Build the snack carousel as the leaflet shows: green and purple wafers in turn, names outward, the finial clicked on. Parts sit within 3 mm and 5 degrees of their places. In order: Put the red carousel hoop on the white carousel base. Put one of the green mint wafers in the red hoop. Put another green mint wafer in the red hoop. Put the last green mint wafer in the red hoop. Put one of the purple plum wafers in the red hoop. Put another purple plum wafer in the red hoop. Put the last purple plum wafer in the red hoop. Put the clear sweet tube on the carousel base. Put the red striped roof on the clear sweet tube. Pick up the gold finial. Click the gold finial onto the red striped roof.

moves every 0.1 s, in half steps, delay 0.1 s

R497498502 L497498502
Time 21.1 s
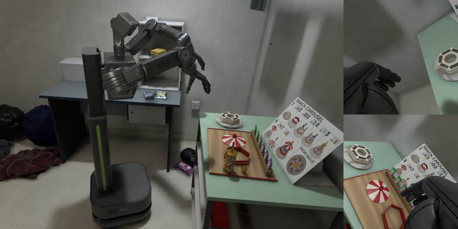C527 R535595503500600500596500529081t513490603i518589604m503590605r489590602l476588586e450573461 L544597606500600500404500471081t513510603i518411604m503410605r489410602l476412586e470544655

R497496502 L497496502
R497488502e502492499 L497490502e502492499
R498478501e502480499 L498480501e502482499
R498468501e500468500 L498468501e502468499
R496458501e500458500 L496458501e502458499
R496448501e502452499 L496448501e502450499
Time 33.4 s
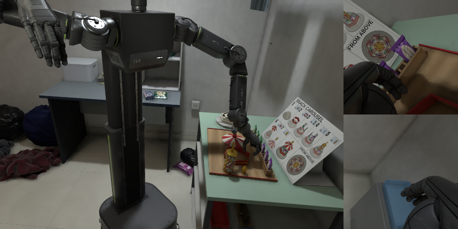C527 R438530375500600500565500424081t513490603i518589604m503590605r489590602l476588586e365508435 L606665479500600500409500542026t513480605i520441605m505441605r491466556l482467551e581561533

L497532499t500495500i500505500m500505500
L497522499t500495500i500505500m500505500
Lt500495500i500505500m500505500
Lt500495500i500505500m500505500
Lt500495500i500505500m500505500
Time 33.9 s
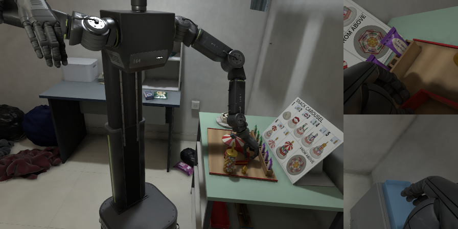C527 R438530375500600500565500424081t513490603i518589604m503590605r489590602l476588586e365508435 L605671479500600500409500542011t513472605i520449605m505449605r491466556l482467551e579565531

Lt500495500i500505500m500505500
Lt500494500i500505500m500505500
Lt500495500i500505500m500505500
Lt500493497i499503498m500503498l500500499
Lt502479490i497509495m499509494r500500498l500500498
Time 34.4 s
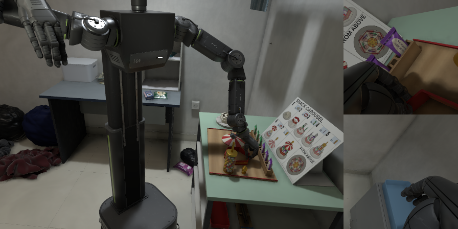C527 R438530375500600500565500424081t513490603i518589604m503590605r489590602l476588586e365508435 L605670479500600500409500542000t513467606i520455606m505455606r491466556l482467551e579565531

Lt504468481i496515492m499514490l501500498
Lt505466479i497517492m499516490r500500497l501500498e494512516
L498500501t505468480i496517492l501499498e488526532
L499500503r500500498e482536545
Li497518491r500500498l500500498e478540546
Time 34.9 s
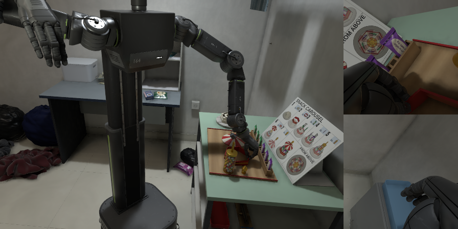C527 R438530375500600500565500424081t513490603i518589604m503590605r489590602l476588586e364508435 L605671478500600500409500542000t513464604i520455605m504455604r491466553l482467547e577568535

Lr500500498l500500498e472542545
Le470542542
Lr500500498l500499498e468544538
Le464544533
Le461546531
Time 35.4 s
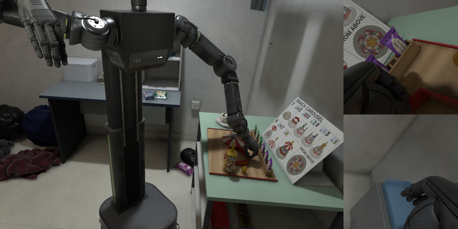C527 R438530375500600500565500424081t513490603i518589604m503590605r489590602l476588586e365508435 L605671479500600500409500542000t513464604i519455605m504455604r492466550l482466545e571577544

Lr500499498l500499498e456546527
Le452548522
L501498502e449548517
L501488502499502498500e457536519
L499466503r500499499e481512525
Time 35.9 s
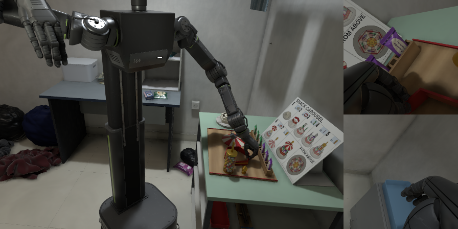C527 R438530375500600500565500424081t513490603i518589604m503590605r489590602l476588586e365508435 L605670478499600500409499543000t513464604i519455605m504455604r492465548l482465543e561587549

L499438510499508498500
L502412525499514498500
L503408555499520498500
L506426589498522497500
L507454620499524498500
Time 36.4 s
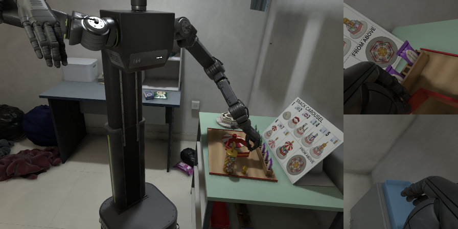C527 R438530375500600500565500424081t513490603i518589604m503590605r489590602l476588586e365508435 L606656484502600500414502550000t513464604i519455605m504455604r492464547l482465542e565577564

L507476634497524499500
L508488639497524499500
L507496641497524499500
L507498641499524498500
L507500641499524498500
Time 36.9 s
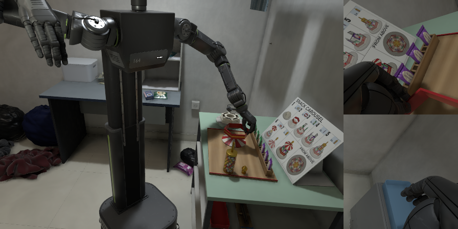C527 R438530375500600500565500424081t513490603i518589604m503590605r489590602l476588586e365508435 L608651512504600497424505565000t513464604i519455605m504455604r492464547l482465542e566558582

L506500640497524499500t504469481i496518490m500515491r500499500
L506502640497524499500
L506502643497524499500
L508502646499524498500
L508502646499522498500i495516491
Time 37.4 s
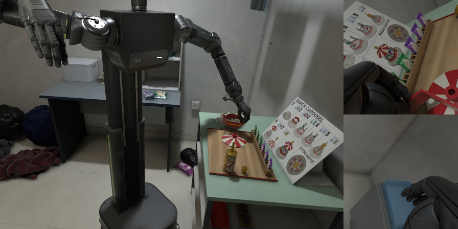C527 R438530375500600500565500424081t513490603i518589604m503590605r489590602l476588586e365508435 L610651542504600494437507578000t513465604i521456605m504455604r492464547l482465542e556553594

L509506643498522497500
L509510629498520497500
L506518604499516498500
L505518569499512498500
L502512535
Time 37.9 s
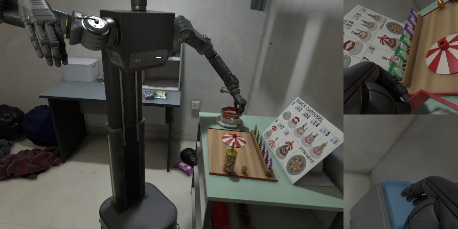C527 R438530375500600500565500424081t513490603i518589604m503590605r489590602l476588586e365508435 L612653569504600492450509586000t512465604i520456605m504455604r492464547l482465542e549560596

L499506513
hold
hold
hold
L499510498503498501500
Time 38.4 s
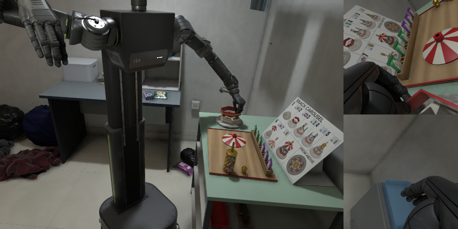C527 R438530375500600500565500424081t513490603i518589604m503590605r489590602l476588586e365508435 L612655572505600492452510587000t512465604i520456605m504455604r492464547l482465542e549561595

L501522497503496501500
L501526497
L501520497501496502500
L501512494
L502506492
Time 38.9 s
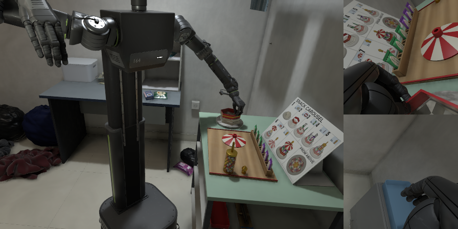C527 R438530375500600500565500424081t513490603i518589604m503590605r489590602l476588586e365508435 L612659572504600493450508586000t512465604i520456605m504455604r492464547l482465542e550565593

L503506493
L502508496
L502512499504500502500
L501516497507500503500
L502518499509500503500
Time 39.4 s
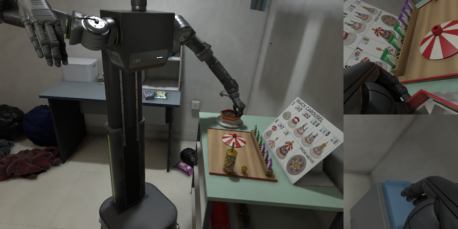C527 R438530375500600500565500424081t513490603i518589604m503590605r489590602l476588586e365508435 L612661571503600495449506586000t512465604i520456605m504455604r492464547l482465542e551566591

L501518497509500503500
L500512500
hold
hold
hold
Lt503475487i497513494m500512494
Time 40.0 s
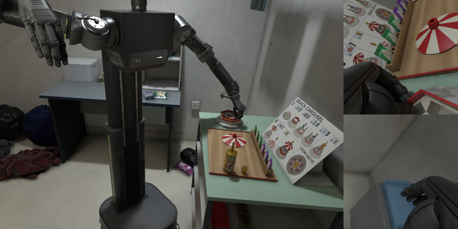C527 R438530375500600500565500424081t513490603i518589604m503590605r489590602l476588586e365508435 L613664571501600499449502586000t512465604i520456605m504455604r492464547l482465542e552567589

Lt501491497i499505498m500504498
Lt500501500i499499500m501500500
Lt500501500i498498500m501499500
Lt500501500i500498500m500498500
Lt500501500i500498500m500498500
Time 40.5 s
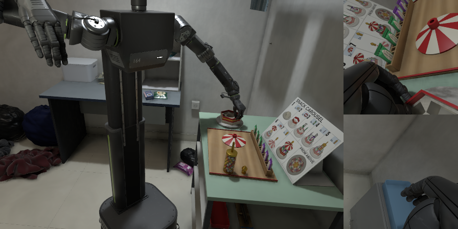C527 R438530375500600500565500424081t513490603i518589604m503590605r489590602l476588586e365508435 L613664571501600499449502586002t512468605i521453605m504453605r492464547l482465542e552567590

Lt500506500i500494500m500494500r500501501l500501501
Lt500508499i499493500m500492500l501502502
Lt500507500m501495500r500502505l500501503
Lr500501503l500501503
Lr500501506l500501505
hold
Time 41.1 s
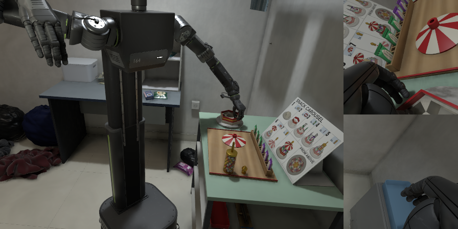C527 R438530375500600500565500424081t513490603i518589604m503590605r489590602l476588586e365508435 L613664571501600499449502586017t512476604i520446605m505446605r492466551l482467546e552567590

L499496498r500500504l501500503
L499482496m500499500
L502466489
L507450464
L512444442
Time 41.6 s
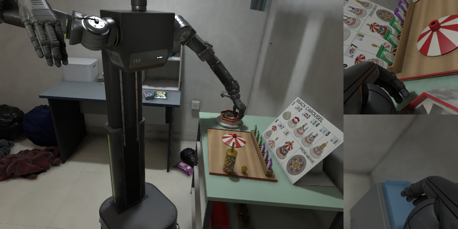C527 R438530375500600500565500424081t513490603i518589604m503590605r489590602l476588586e365508435 L613660569501600499449502586018t512476605i520446605m505445605r492466555l482467550e553562592

L513448436
L511460447
L507476467
hold
hold
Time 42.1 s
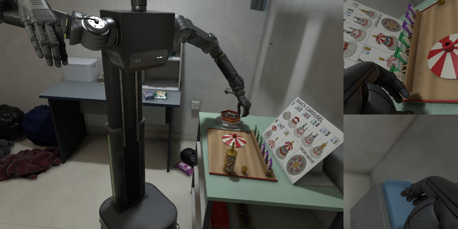C527 R438530375500600500565500424081t513490603i518589604m503590605r489590602l476588586e365508435 L615652558501600499449501586018t512476605i520446605m505445605r492466556l482467550e558553593

hold
Li500499501
Lt500503501i500494502m500503498
Lt500514502i498483503m499513488
Lt500525501i496474500m499517474
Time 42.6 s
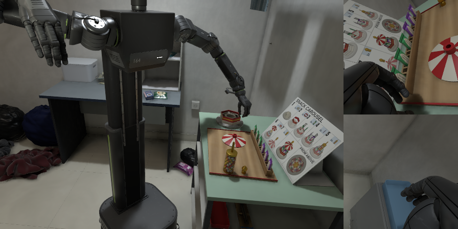C527 R438530375500600500565500424081t513490603i518589604m503590605r489590602l476588586e365508435 L615651558501600499449502586021t512478605i520442607m505447604r492466556l482467550e558553593

Lt500529498i496473497m500515467
Lt501521497i495482496m501506474
Lm501500484
Lm500499493
Lm500499497
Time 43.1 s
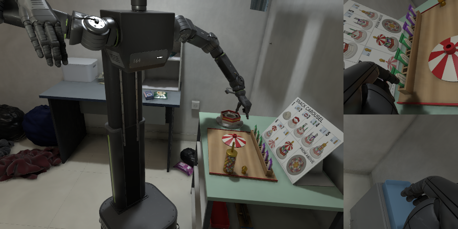C527 R438530375500600500565500424081t513490603i518589604m503590605r489590602l476588586e365508435 L615651558501600499449502586059t513509604i513411604m505464565r492466556l482467550e558553593

L501498497t500494501i500502501
L504492481500490500500t500488501i500508501m500500499
L510486460501480502500t500485501i500511501
L513486433501468502500t500488500i500512500
L519490416501460502500t500489500i500512500
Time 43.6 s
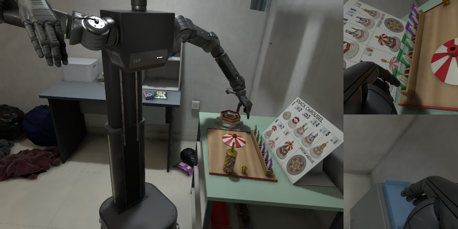C527 R438530375500600500565500424081t513490603i518589604m503590605r489590602l476588586e365508435 L617650554501600499443501582042t513497605i513421605m505463562r492466556l482467550e561550591

L518492411500458500500t500494500i500512500
L518494423500462500500t500495500i500506500
L517494438500466500500t500499500
L516496448500470500500t500488498i500511499m500500499r500500499l500500499
L515498447500470500500t500499500i500502500m501500500r500501500l500500501
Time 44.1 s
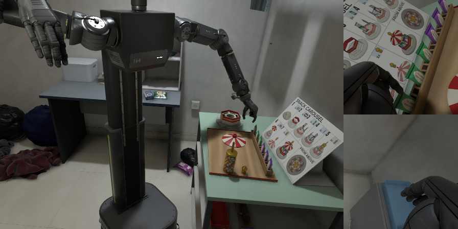C527 R438530375500600500565500424081t513490603i518589604m503590605r489590602l476588586e365508435 L621649537500600499422501563027t513488605i513433605m505463562r492466555l482467550e570547582

L517502424501462502500t500492499i500509499m500500499r500500499l500500499
L522506399501450502500t500504500i500496500m500500501r500500501l500500501
L525510382502442503500
L525514382502442503500
L520516400501452502500
